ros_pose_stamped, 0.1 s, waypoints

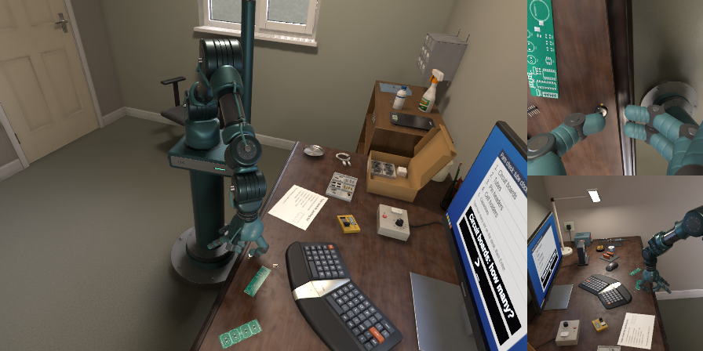R 559 346 10, 0 0 -100, -17 -98 0, 19, tips 0 -20 130, 35 103 129, 12 17 130, -12 17 131, -35 103 129. Camera 1129 476 699, -81 -13 -57, -21 98 6
pose: {position: {x: 0.5589, y: 0.3462, z: 0.0104}, orientation: {x: -0.996, y: 0.087, z: 0.000, w: 0.002}}
gripper: {position: 0.0190}
thumb: {thumb_x: 0.0000, thumb_y: -0.0200, thumb_z: 0.1297}
index: {index_x: 0.0345, index_y: 0.1025, index_z: 0.1292}
middle: {middle_x: 0.0115, middle_y: 0.0174, middle_z: 0.1304}
ring: {ring_x: -0.0115, ring_y: 0.0170, ring_z: 0.1309}
little: {little_x: -0.0345, little_y: 0.1025, little_z: 0.1292}

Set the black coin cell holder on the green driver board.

pose: {position: {x: 0.5570, y: 0.3605, z: 0.0102}, orientation: {x: -0.996, y: 0.087, z: -0.006, w: 0.001}}
gripper: {position: 0.0197}
thumb: {thumb_x: 0.0000, thumb_y: -0.0201, thumb_z: 0.1297}
index: {index_x: 0.0345, index_y: 0.1022, index_z: 0.1291}
middle: {middle_x: 0.0115, middle_y: 0.0173, middle_z: 0.1313}
ring: {ring_x: -0.0115, ring_y: 0.0171, ring_z: 0.1308}
little: {little_x: -0.0345, little_y: 0.1022, little_z: 0.1291}
